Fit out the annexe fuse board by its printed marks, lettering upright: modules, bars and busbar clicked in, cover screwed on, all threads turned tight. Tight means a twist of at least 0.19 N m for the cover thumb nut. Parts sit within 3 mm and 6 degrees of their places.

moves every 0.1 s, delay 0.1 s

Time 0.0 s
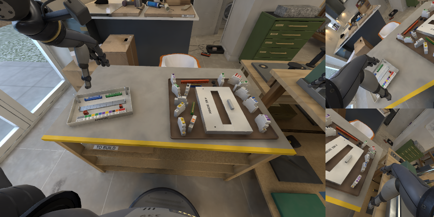C549 R635567321500600500513500599096t515488623i521606624m504606625r487607622l472604602e638564232 L449551330500600500487500401096t515512623i521394624m504394625r487393622l472396602e376536284 E507549

hold
R500497500 L500497500
R500491500e500491500 L500491500e500491500
R500483500e500483500 L500483500e500483500
R500476500e500479502 L500477499e501478501
R500474500e500478503 L500475499e501478501
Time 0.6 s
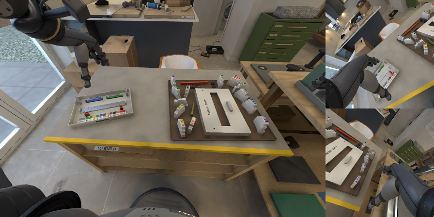C549 R635566321500600500513500599096t515488623i521606624m504606625r487607622l472604602e638564232 L449550330500600500487500401096t515512623i521394624m504394625r487393622l472396602e376536284 E507549

R500478500e500480501 L500478500e501479501
R500481500e500480499 L500481501e500480500
R500482500e500480499 L500481500e499480499
R500485499e500481497 L499485499e498482498
Re500488496 L500493499e498490498
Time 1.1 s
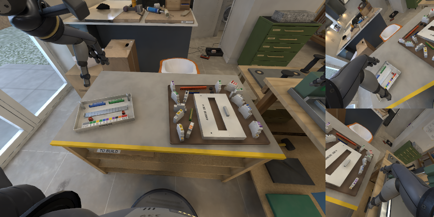C549 R635566321500600500513500599096t515488623i521606624m504606625r487607622l472604602e637564232 L449551330500600500487500401096t515512623i521394624m504394625r487393622l472396602e376536284 E507549

L500499500
hold
R500499501
hold
hold
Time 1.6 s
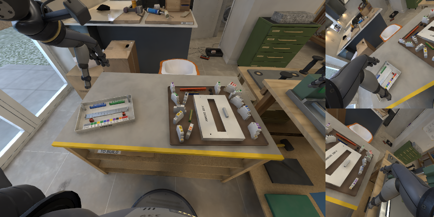C549 R635567321500600500513500599096t515488623i521606624m504606625r487607622l472604602e638564232 L449551330500600500487500401096t515512623i521394624m504394625r487393622l472396602e376536284 E507549

L500500500
L502502501500501500500
L504504501499502500500
L506507500498502500500
L508510500497503500500e503507508
L510512501497504500500e505510511
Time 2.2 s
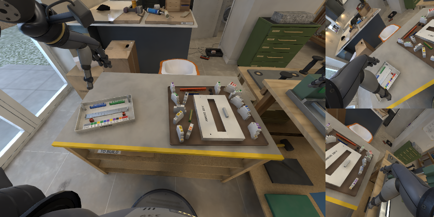C549 R635567321500600500513500599096t515488623i521606624m504606625r487607622l472604602e638564232 L452554331500600498484498401096t515512623i521394624m504394625r487393622l472396602e377538286 E507549

L511515501496505500500e506510511
L514517500496506500500e506510511
L516519499495507499500e507513512
L517521498494507499500e508515513
L518524497494507498500e510517513
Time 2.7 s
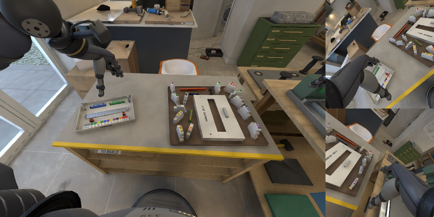C549 R635567321500600500513500599096t515488623i521606624m504606625r487607622l472604602e638564232 L459563330500599489473490404096t515512623i521394624m504394625r487393622l472396602e381544293 E507549

L520526495494508497500e509520512
L521528493493509497500e511524512
L523528491492509496500e511529512
L523529489491509495500e512532510
L523530488491508494500e512534507
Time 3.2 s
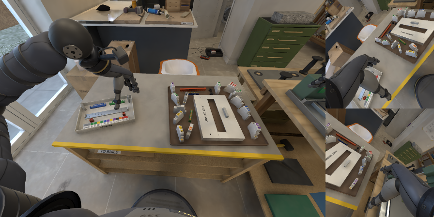C549 R635567321500600500513500599096t515488623i521606624m504606625r487607622l472604602e638564231 L471578326503597476457479412096t515512623i521394624m504394625r487393622l472396602e387558299 E507549

L524531486491508493500e512537504
L524530483490508492500e513540501
L523529481490507491500e513542497
L523528479490506490500e512544492
L522527478489505490500e513544488
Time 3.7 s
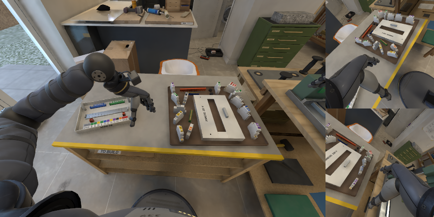C549 R635567321500600500513500599096t515488623i521606624m504606625r487607622l472604602e638564231 L484594316511590457441471424096t515512623i521394624m504394625r487393622l472396602e394581299 E507549

L521525478489504489500e513544484
L519524477489503489500e513544479
L517522476488501489500e513542474
L516521477488500488500e512540470
L515520478489499489500e512538466
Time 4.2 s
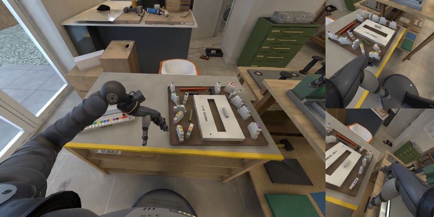C549 R635567321500600500513500599096t515488623i521606624m504606625r487607622l472604602e638564231 L496607303526574438431469434096t515512623i521394624m504394625r487393622l472396602e401604286 E507549

L513518479489497490500e512535463
L511516479489496490500e511531461
L508516480489496490500e511528459
L507515481489495491500e511523457
L506515482490494492500e510519457
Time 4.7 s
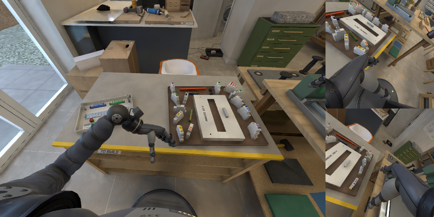C549 R635567321500600500513500599096t515488623i521606624m504606625r487607622l472604602e638563231 L502615291543552426429469437096t515512623i521394624m504394625r487393622l472396602e407621264 E507549

L504514484490494493500e509515458
L502513485491493494500e509512459
L501513486491493495500e509509460
L500512486492494496500e508506462
L499511488493494497500e507503465
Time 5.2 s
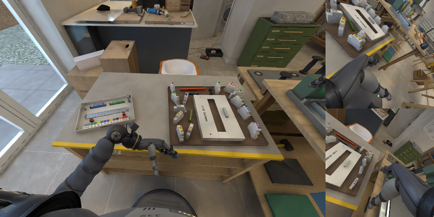C549 R635567321500600500513500599096t515488623i521606624m504606625r487607622l472604602e638563231 L504622282558532425433466434096t515512623i521394624m504394625r487393622l472396602e412627242 E507549

L498511489493494497500e506501468
L498510490494494498500e506500471
L498508491495495499500e505499475
L499507492495496499500e504499480
L499506494496497499500e503499484
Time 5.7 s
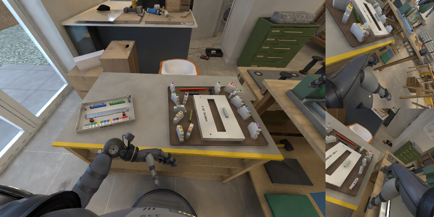C549 R635567321500600500513500599096t515488623i521606624m504606625r487607622l472604602e638564231 L504627277567522429439461431096t515512623i521394624m504394625r487393622l472396602e415627227 E507549

L498504495497497499500e503499487
L498503497e502499491
L499502498499499500500
hold
hold
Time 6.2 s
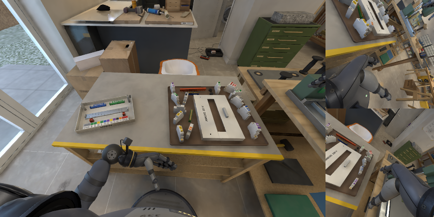C549 R635567321500600500513500599096t515488623i521606624m504606625r487607622l472604602e638564231 L503629275570518431442458430096t515512623i521394624m504394625r487393622l472396602e416626223 E507549

hold
Rm500498500
Ri498500500m500481499r500489501l500498501
Ri496500500m500456485r500458494l502476507
Ri495500500m502445462r502437467l506446496
Rm502460457r503450448l507440468
Ri498500500m502483470l505463455
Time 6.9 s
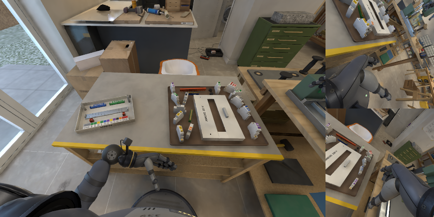C549 R635567321500600500513500599075t515488623i517605624m505552598r489549602l476561605e638564231 L503629275570518431442458430096t515512623i521394624m504394625r487393622l472396602e416626223 E507549

Rr501497480l501490465
Rm500499494l500500486
Rm500500495r500501495l500501494
B500500503
Rr500500498 B500500510
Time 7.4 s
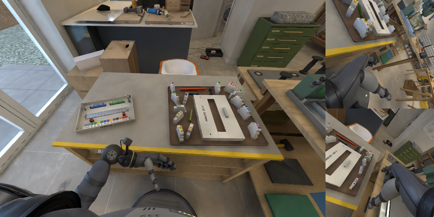C549 R635567321500600500513500599072t515488623i515606624m506543575r490540568l478539561e638564232 L503629275570518431442458430096t515512623i521394624m504394625r487393622l472396602e416626222 E507549

Rr500500499 B500500520
R499500501 B500500530
B500500539
B500500547
R499500500 B500500555
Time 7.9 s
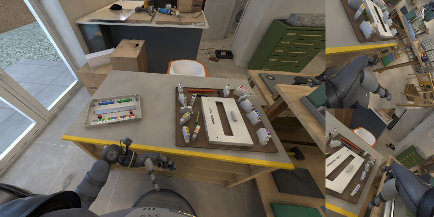C549 R635567321500600500513500599072t515488623i515606624m506543574r490540566l479539560e637564234 L503629275570518431442458430096t515512623i521394624m504394625r487393622l472396602e416626221 E507549

B500500562
R499499501 L499500500 B500500568
R499499501 B500500572
R499500501 B500500575
B500500578
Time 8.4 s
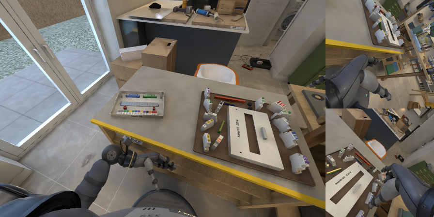C549 R635567321500600500513500599072t515488623i515606624m506543574r490540566l479539560e637564236 L503629275570518431442458430096t515512623i521394624m504394625r487393622l472396602e416626220 E507549

R499500500 B500500580
B500500580
B500500579
B500500576
B500500572
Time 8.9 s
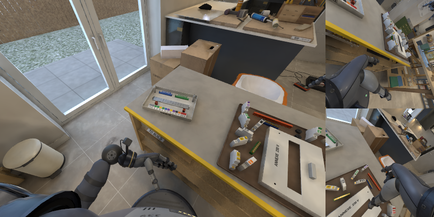C549 R635567321500600500513500599072t515488623i515606624m506543574r490540566l479539560e638564232 L503629275570518431442458430096t515512623i521394624m504394625r487393622l472396602e416626222 E507549

B500500567
B500500562
B500500555
R501500499 B500500548
B500500539
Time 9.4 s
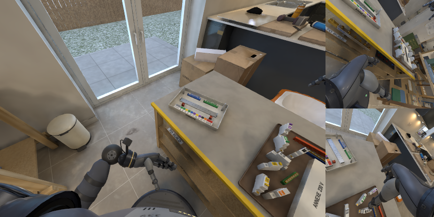C549 R635567321500600500513500599072t515488623i515606624m506543574r490540566l479539560e637564234 L503629275570518431442458430096t515512623i521394624m504394625r487393622l472396602e416626221 E507549

B500500530
B500500520
R501500499 B500500511
R501500498 L501499500 B503500498
B511500482
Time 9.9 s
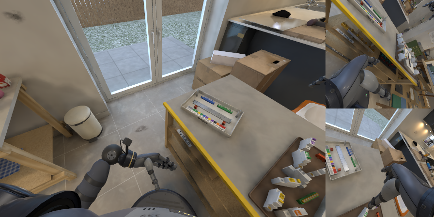C549 R635567321500600500513500599072t515488623i515606624m506543574r490540566l479539560e638564231 L503629275570518431442458430096t515512623i521394624m504394625r487393622l472396602e416626223 E507549

B521499464
R502501502 L501501502 B531499449
B537498440
B538498438
R501500499 B535498442
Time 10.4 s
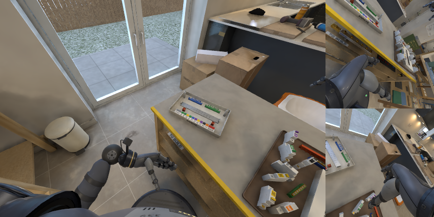C549 R635567321500600500513500599072t515488623i515606624m506543574r490540566l479539560e638563229 L504629275570518431442458430096t515512623i521394624m504394625r487393622l472396602e417626226 E507549

B529499453
B520499468
R498499499 B509500486
R497499500
hold
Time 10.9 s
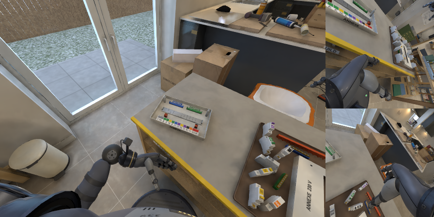C549 R635567321499600500513500599072t515488623i515606624m506543574r490540566l479539560e637563231 L503629275570518431441458431096t515512623i521394624m504394625r487393622l472396602e416626222 E507549

hold
hold
hold
hold
hold
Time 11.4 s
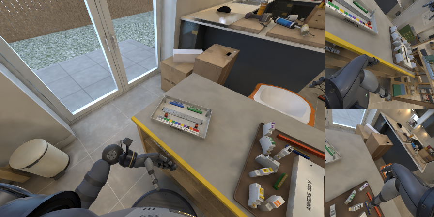C549 R635567321500600500513500599072t515488623i515606624m506543574r490540566l479539560e637564231 L503629275570518431442458430096t515512623i521394624m504394625r487393622l472396602e416626222 E507549

E494500
E472502
E440504
E407507
E382508
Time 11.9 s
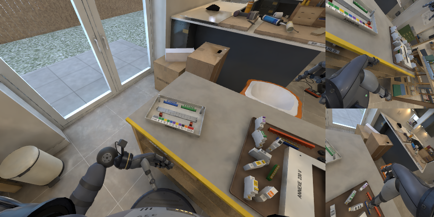C550 R620567341500600500497500600072t515488623i515606624m506543574r490540566l479539560e636563252 L496629275579518442453458422096t515512623i521394624m504394625r487393622l472396602e418626210 E498550

E371509
E376508
E396507
E430505
hold
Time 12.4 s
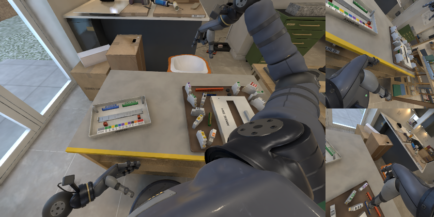C552 R530566391500600500438500579072t515488623i515606624m506543574r490540566l479539560e595562329 L470628265598518501508458410096t515512623i521394624m504394625r487393622l472396602e445625166 E462552

hold
hold
hold
hold
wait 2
Re506493497
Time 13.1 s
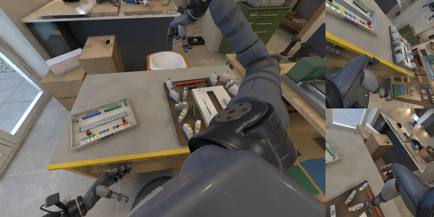C553 R516566393500600500432500573072t515488623i515606624m506543574r490540566l479539560e586562337 L467628262598518509516458411096t515512623i521394624m504394625r487393622l472396602e451625162 E457553

Re512482494
Re513478493
Re511479494
R499500500e508484496
Re504490498
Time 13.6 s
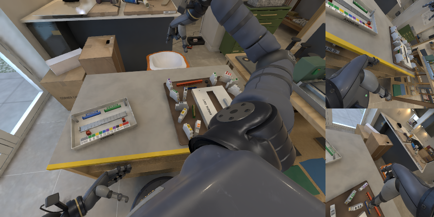C553 R516566393500600500432500573072t515488623i515606624m506543574r490540566l479539560e591552334 L467627262598518509516458410096t515512623i521394624m504394625r487393622l472396602e451625162 E457553

hold
Re503493498 Le499500500
hold
hold
Re502496499
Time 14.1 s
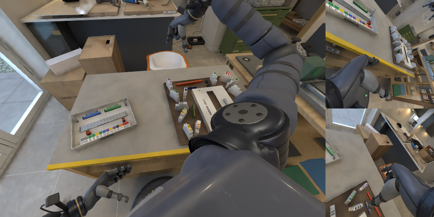C553 R516566393500600500432500573072t515488623i515606624m506543574r490540566l479539560e592550334 L467628262598518509516458411096t515512623i521394624m504394625r487393622l472396602e451625162 E457553

hold
hold
hold
hold
R500501500 L500501500
R500507500e500507500 L500507500e500507500
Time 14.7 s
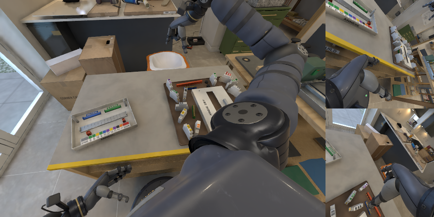C553 R516567393500600500432500573072t515488623i515606624m506543574r490540566l479539560e593550333 L467629262598518509516458411096t515512623i521394624m504394625r487393622l472396602e451625161 E457553

R500515500e500516500 L500516500e500516500
R500522500e501521499 L500522500e500521500
R500525500e502520498 L500525500e501521499
R500525499e502519498 L500524500e501520499
R500520499e500520500 L500520500e500520500
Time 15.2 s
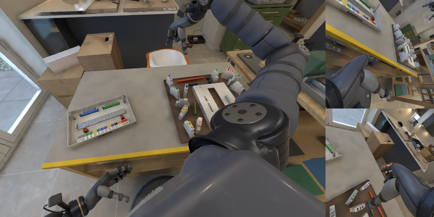C553 R516568393500600500432500573072t515488623i515606624m506543574r490540566l479539560e594549332 L467630262598518509516458411096t515512623i521394624m504394625r487393622l472396602e451625161 E457553

R500516500e498521502 L500516500e499520500
R500510501e497519503 L499510500e499517501
R500503500 Le499508501
hold
hold
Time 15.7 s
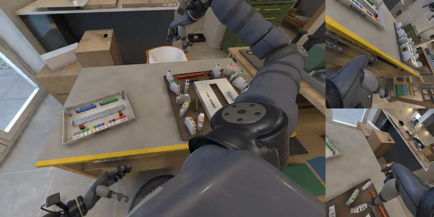C553 R516566393500600500432500573072t515488623i515606624m506543574r490540566l479539560e593550333 L467628262598518509516458410096t515512623i521394624m504394625r487393622l472396602e451625162 E457553

hold
hold
R504502490500492500500t500508502i500492502
R509506478500484500500t500512501i500489501
R514520469500478500500t500512501i500488501e528469467
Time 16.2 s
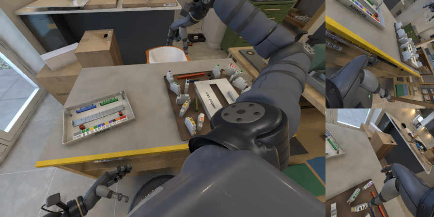C553 R518568388500600500424500565060t515495625i515598626m506543574r490540566l479539560e598545328 L467629262598518509516458411096t515512623i521394624m504394625r487393622l472396602e451625161 E457553

R516536464500474500500t500511500i500488500e526470464
R518546461499472500500t500511500i500489500
R518550460499471500500t500513500i500487500m500500499r500500499l500500499
R516549463499473500500t500501500i500498500m500501500r500501500l501500500
R514544468499476501500t500506500i500493500
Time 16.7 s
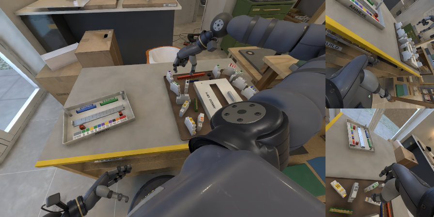C553 R527592368501600500402501520036t515511625i515581626m506544574r490540566l479539559e608534313 L467628262598518509516458410096t515512623i521394624m504394625r487393622l472396602e451625162 E457553

R511537477500482501500t500499500i500503500m500500501r500500501
R507528485500488500500
R503516492
hold
hold
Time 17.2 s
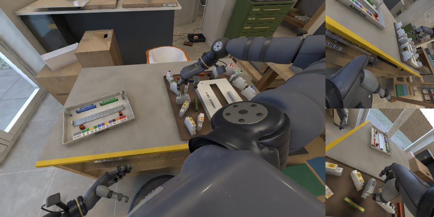C553 R530604360500600500400500501038t515510625i515584626m506544575r490540567l479539560e609534311 L467628262598518509516458411096t515512623i521394624m504394625r487393622l472396602e451625162 E457553

hold
hold
R500509501
R500519501500499500500
R500523501
R500521501t500504500i500496500
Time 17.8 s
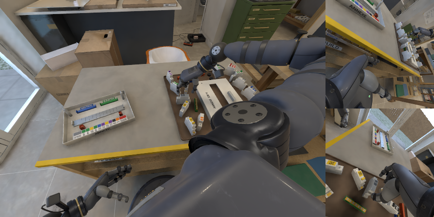C553 R530611361500600499400500500038t515510625i515584626m506544575r490540567l479539560e608536313 L467628262598518509516458411096t515512623i521394624m504394625r487393622l472396602e451625162 E457553

R500516500i500495500
R499512500t500504500
Rt500504500i500495500
R500502500i500495500
Rt500504500i500495500
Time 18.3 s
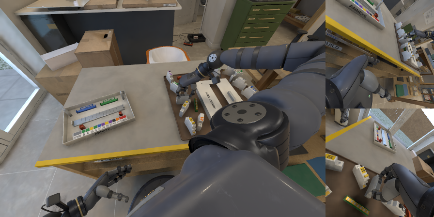C553 R530616361500600500400500500029t515516625i515576626m506544575r490540567l479539560e607537315 L467628262598518509516458411096t515512623i521394624m504394625r487393622l472396602e451625162 E457553

Rt500504500i500495500
Rt500501500i499500500
Rt500505499i500495499m500500499r500500499l500500499
Rt500511498i501489498m500500497r500500497l500500498
Rt501515497i502485497l500500497
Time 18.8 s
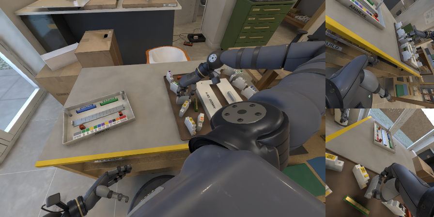C553 R530616361500600500400500500026t515518625i515574625m506544574r490540566l479539559e607537315 L467628262598518509516458411096t515512623i521394624m504394625r487393622l472396602e451625162 E457553

R499497500m500500497r500500497
R496485499500501500500t501515498i502484497m500500497r500500497l501500497
R491473498500502500500i501484497m500500497r500500497
R478465494500505500500m500500497r500500497l500501498
R463465491500509500500t501515497m500500497r500500497l500500498
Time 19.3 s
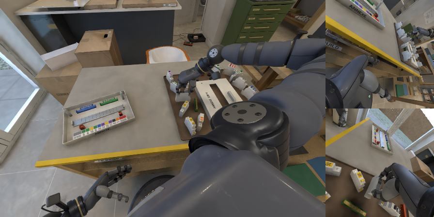C553 R525606360500600500400500504025t515518625i515573625m506544568r491540561l479540555e607536314 L467628262598518509516458411096t515512623i521394624m504394625r487393622l472396602e451625162 E457553

R449477488500512499500 L500500500
R439491486500514500500m500500497r500501497l500501498
R435499485500515501500
R435501485500516501500
R435501485501516500500m500501498r499501499l500501499
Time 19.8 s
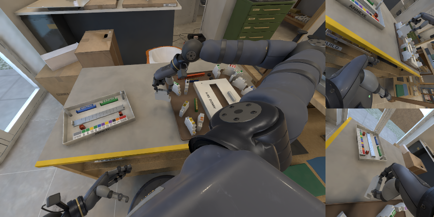C553 R493600352501600499404501529025t515519624i515573625m506544565r491541557l479541552e594550332 L467628262598518509516458411096t515512623i521394624m504394625r487393622l472396602e451625162 E457553

R434500486501516501500e436552541
R434500486500516501500e426543535
R434500485500516501500r500502499e417536527
R434501484501516500500e414529519
R434501484501516500500
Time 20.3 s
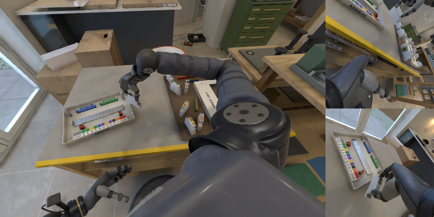C553 R457601344501600499417501556025t515519624i515573625m506545563r490543556l478542551e553573349 L467628262598518509516458411096t515512623i521394624m504394625r487393622l472396602e451625161 E457553

R434501484500515500500
R435501483500515500500
R435502483501515501500
R435502484501515501500e426497479
R435503484500515500500e430491474
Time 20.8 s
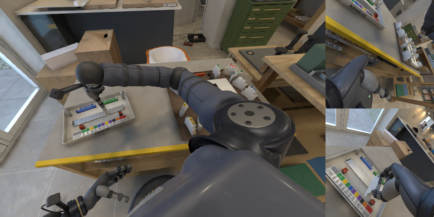C553 R421602336500600499437501577025t515519624i515573625m506545563r490543556l478542551e509577344 L467628262598518509516458411096t515512623i521394624m504394625r487393622l472396602e451625162 E457553

R436504485500515500500
R441506486500513501500
R449508488501511501500
R464514492501508500500
R479518495500505500500e483497483
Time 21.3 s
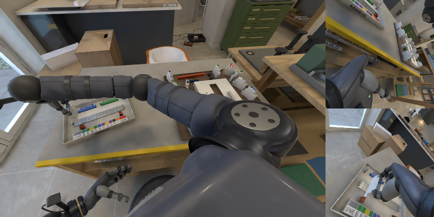C553 R392605329501600500456500590025t515519624i515573625m506545563r490543556l478542551e480573326 L467629262598518509516458410096t515512623i521394624m504394625r487393622l472396602e451625162 E457553

R491514499t499515497e494498494
hold
R500500501500500501500
hold
hold
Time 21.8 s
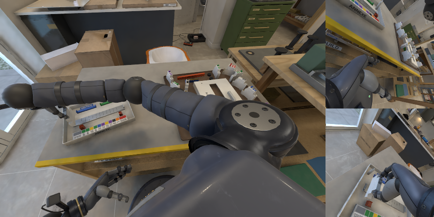C553 R389609328500600500458500591025t513519624i515573625m506545563r490543556l478542551e478572324 L467628262598518509516458411096t515512623i521394624m504394625r487393622l472396602e451625162 E457553

R500504500t502515498
R499507499500499501500e501499502
R499510499e501497503
R500511500e501499502
R500510500e501502500
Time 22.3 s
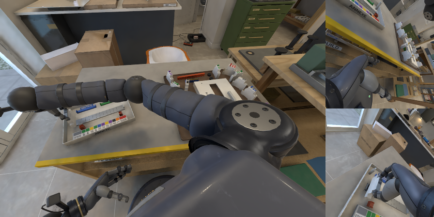C553 R389613328500600500457500590025t514518625i515573625m506545563r490543556l478542551e479572325 L467628262598518509516458411096t515512623i521394624m504394625r487393622l472396602e451625162 E457553

R500509500e501503500
R500508499e500501500
R501509500e500499501
R501513500e501500501
R501517500e501502500
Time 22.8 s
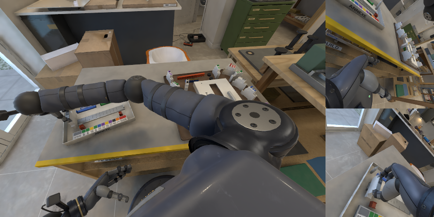C553 R388616328499600500457499590025t514519625i515573625m506545563r490543556l478542551e478572325 L467628262598518509516458410096t515512623i521394624m504394625r487393622l472396602e451625162 E457553

R500520500e502505499
R501521500
R502520501
R501518500
R501511500
